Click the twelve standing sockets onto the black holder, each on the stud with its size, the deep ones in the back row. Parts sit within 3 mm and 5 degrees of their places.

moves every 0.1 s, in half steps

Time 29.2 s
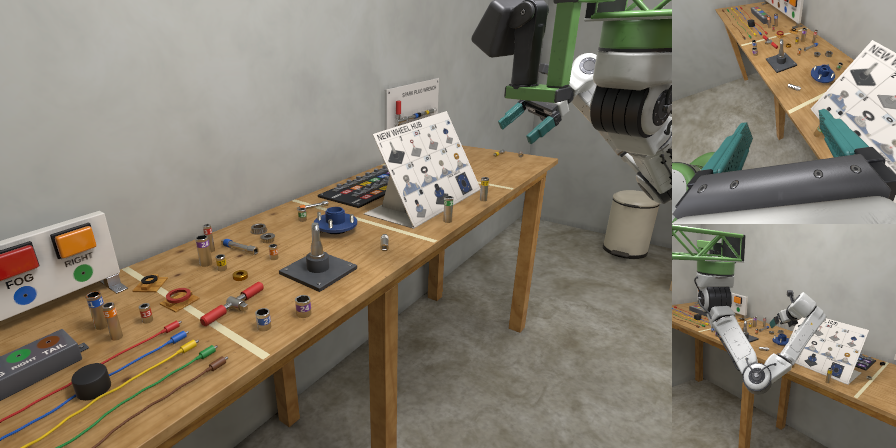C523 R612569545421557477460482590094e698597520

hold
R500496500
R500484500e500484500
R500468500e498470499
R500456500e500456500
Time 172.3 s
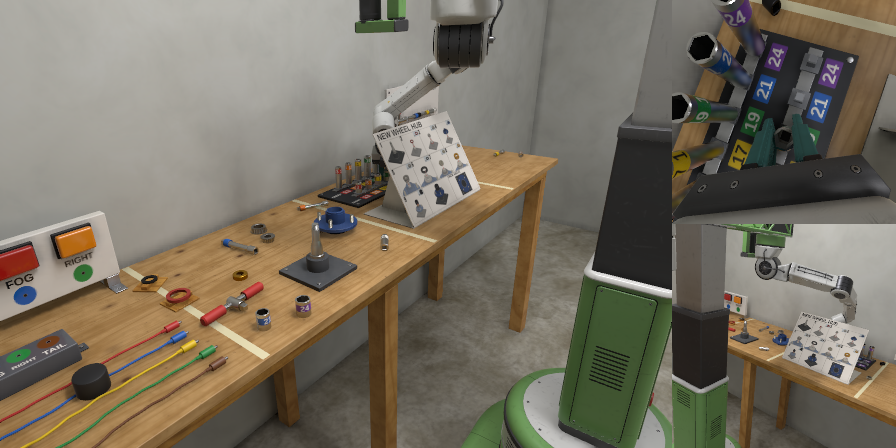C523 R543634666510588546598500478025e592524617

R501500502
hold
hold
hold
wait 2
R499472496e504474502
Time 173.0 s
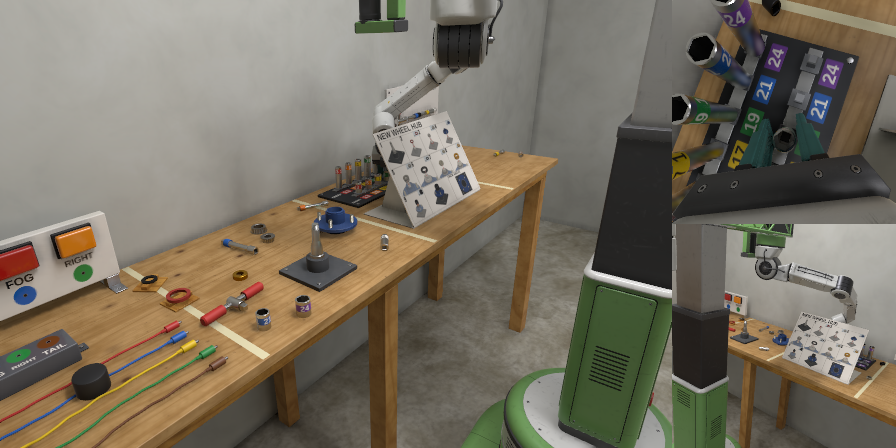C523 R543634667510588546598500478034e592524617

R496440490e508448503
R494412487
R486402481498498501540
R463410469498492501540
R436430457500484500540
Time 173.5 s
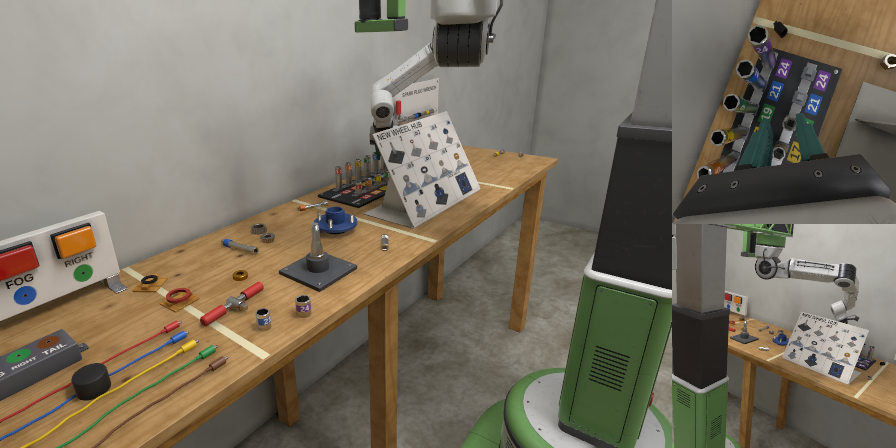C523 R540615663509588546598501480034e595508617

R410462448500478500540
R402486447501476502535
R398498446501474502500e434500512
R396500444501474502500
R396498444501474502500
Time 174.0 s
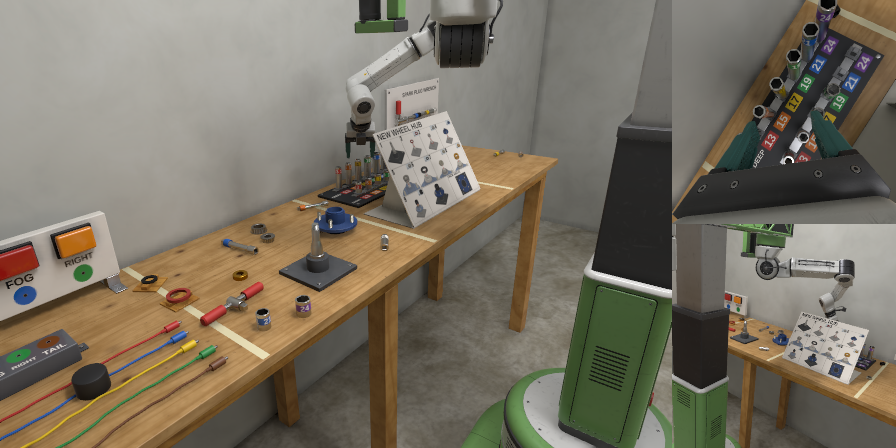C523 R514608648497588548600502503076e581506620

R399500442501474502500
R403500436501474502500
R406500431501474502500
R412500423501472502500e429508498
R418500417501472502500e429506495
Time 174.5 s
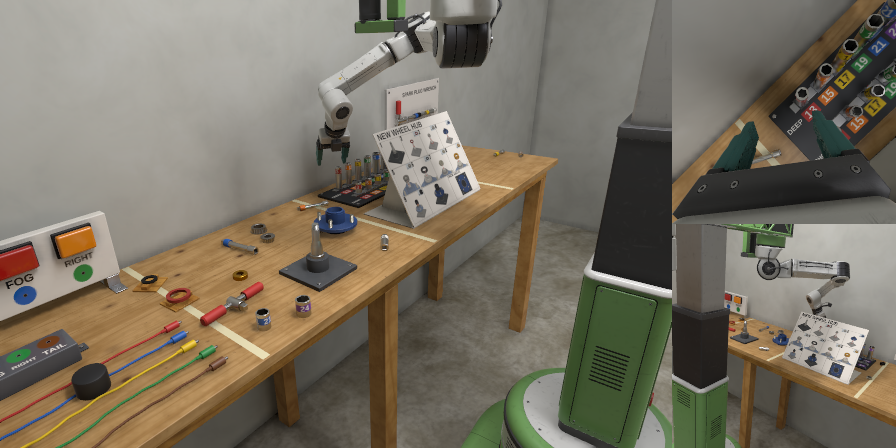C523 R489608631485587547596502526076e563509620

R426498411503470503500e435504492
R435500403501470502500e437508491
R445498397501472502500e441510490
R455498393501472502500e446512489
R466500390501472502500e444510487
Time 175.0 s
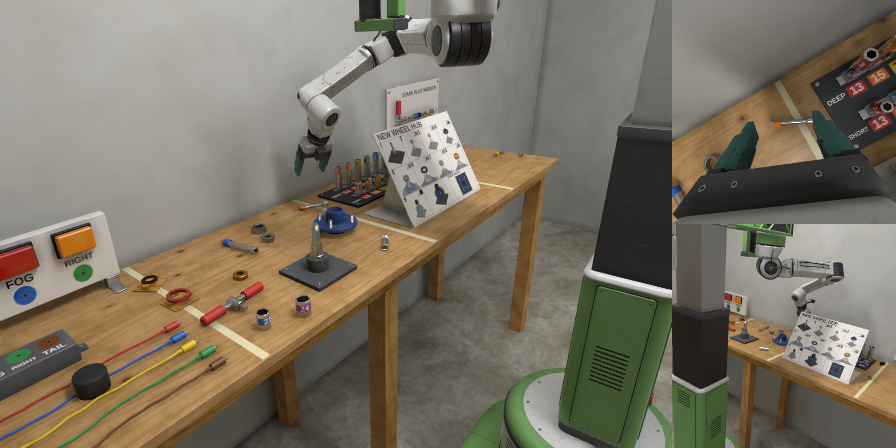C523 R473608605472586542586503550076e547511618

R473498389501472502500e446508486
R480498385500474503500e447514482
R484500384501474502500e443518480
R487500384501476502500e435520471
R489500383501476502500e435522471
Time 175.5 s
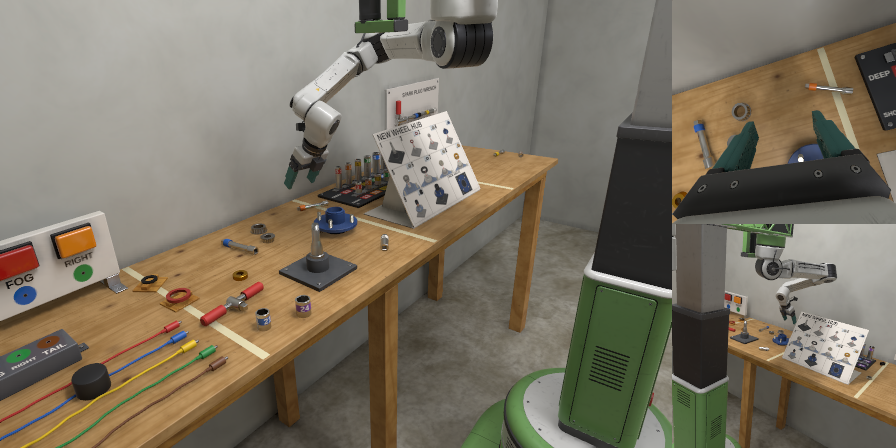C523 R467608576462585536572503570076e532515612

R490500384501474502500e433520465
R490500384501474502500e431522459
R489498383501474502500e427520452
R489500383501474502500e427524446
R490498384501474502500e429524440
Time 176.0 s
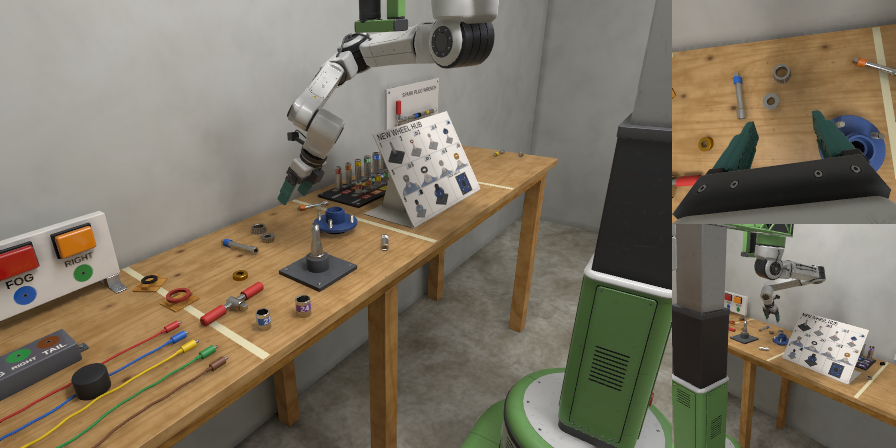C523 R464608545453584527554503584076e513520601

R490500384501476502500e431526435
R492500383501476502500e431522430
R489498383501474502500e435518424
R490498384501474502500e440518422
R490500384501474502500e445516421
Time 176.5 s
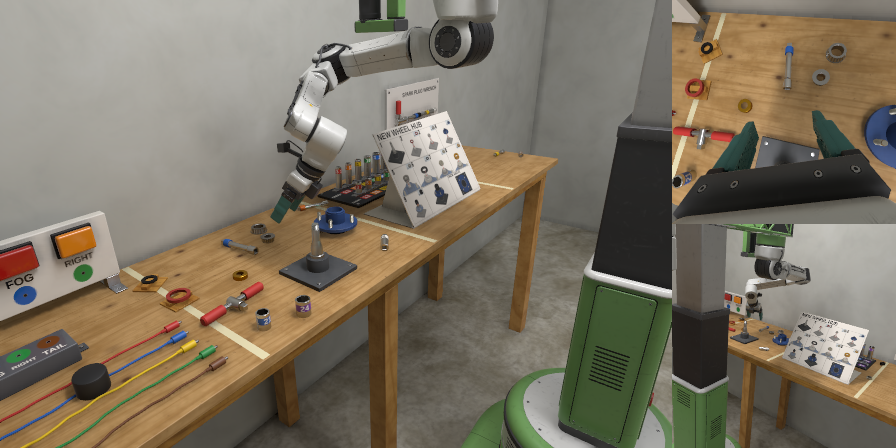C523 R462608515447583516533502594076e496526582

R490500382500474500500e449514417
R490500382500474500500e455512417
R492498383500474503500e460508413
R492498383500474503500
R492500383501474502500
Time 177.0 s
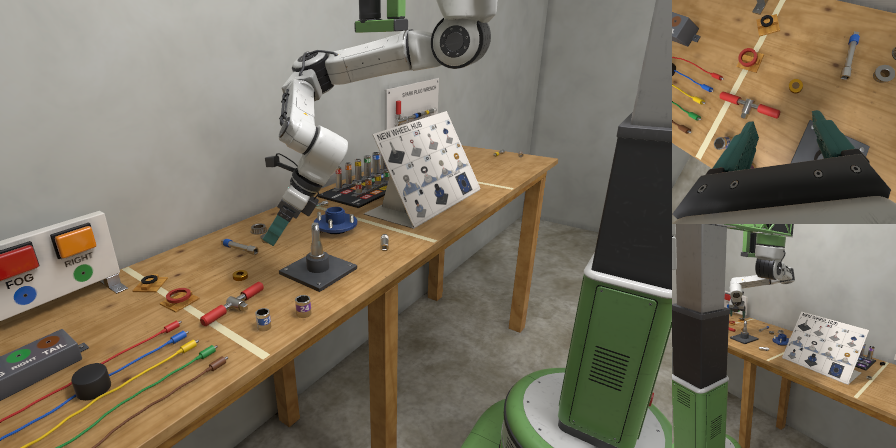C523 R459608484444583504510502599076e484529559

R492500383501476502500
R492498383501476502500
R492498383501474502500
R493508385500472503500e489502414
R494522392500472503500
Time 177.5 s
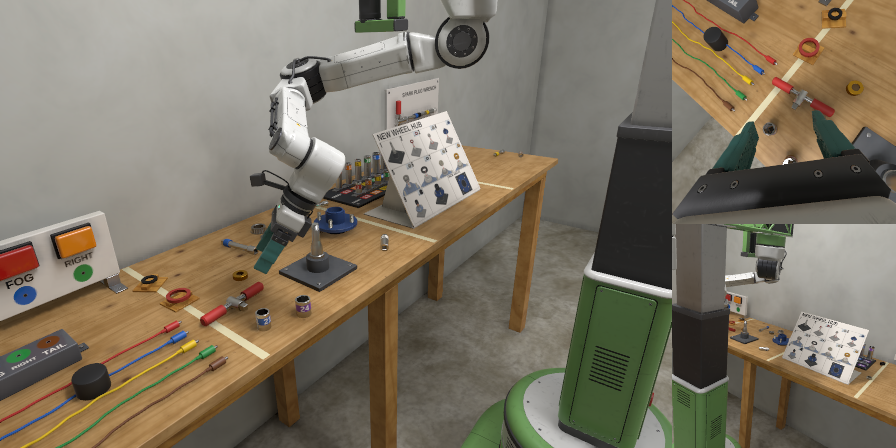C523 R457608454443582492487500599076e479531535

R495552417500480500500
R498578449500490500500
R499578477
R500558494
R500530503
